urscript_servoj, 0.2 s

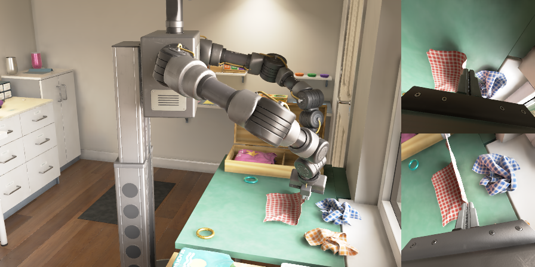R joints 73 46 -107 95 -32 5 -115, 519 -207 115, 12 56 -82, 94 -32 -8, 2. L joints 81 4 -112 63 -55 11 51, 570 25 111, -5 -23 -97, 98 -21 0, 2. Torso joints 803. Base. Camera 209 -1473 742, -4 95 -31, 100 4 1
servoj([1.2718, 0.8001, -1.8694, 1.6554, -0.5515, 0.0837, -2.0116]) # right
rq_move(251) # right
servoj([1.4088, 0.0626, -1.9629, 1.1031, -0.9560, 0.1887, 0.8874]) # left
rq_move(251) # left
set_torso([0.803])
set_base([0.000, 0.000, 0.0000])

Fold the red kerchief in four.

servoj([1.2708, 0.8056, -1.8698, 1.6689, -0.5501, 0.0669, -2.0091]) # right
rq_move(247) # right
servoj([1.4082, 0.0747, -1.9581, 1.1293, -0.9498, 0.1676, 0.8948]) # left
rq_move(247) # left
set_base([0.000, 0.000, 0.0003])
